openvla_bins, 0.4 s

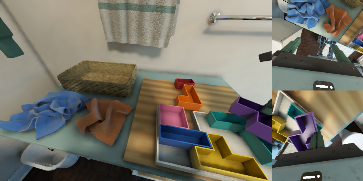R 393 56 271, 0 77 64, 75 -42 51, 2. L -264 -68 147, 0 78 63, 100 0 0, 110. Base. Camera 327, 0 -78 -63

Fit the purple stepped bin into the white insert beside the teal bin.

104 142 111 127 83 93 0 128 128 128 128 128 128 255 128 128 128
